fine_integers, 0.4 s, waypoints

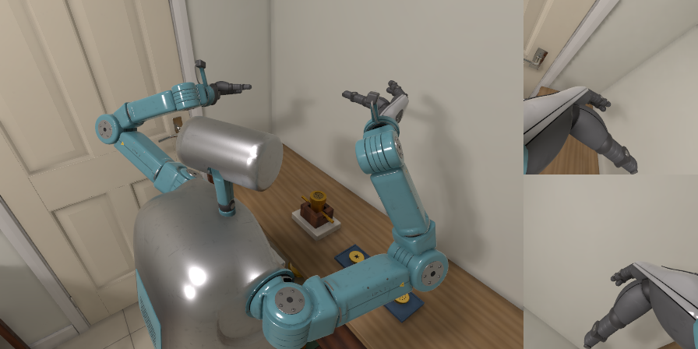R 476 -52 1409, 28 96 8, 96 -28 2, 96, tips 15 -12 123, 21 106 124, 4 106 125. L 380 366 1319, 96 -25 -8, -21 -91 34, 96, tips 15 12 123, 21 -106 124, 4 -106 125. Base. Camera -109 -479 1676, 44 68 -59, 83 -56 -3
47583,-5185,140941,-13443,-10279,-14741,9600,1502,-1200,12308,2122,10561,12426,404,10631,12533,37952,36573,131864,20490,985,18041,9600,1515,1195,12311,2122,-10563,12425,405,-10616,12530,0,0,0

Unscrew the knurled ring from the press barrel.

47625,-5177,140925,-13445,-10273,-14743,9600,1500,-1198,12309,2123,10560,12426,403,10630,12534,42877,37850,125162,21929,-2206,15464,9600,1513,1192,12312,2123,-10561,12426,405,-10614,12531,-9,-11,0
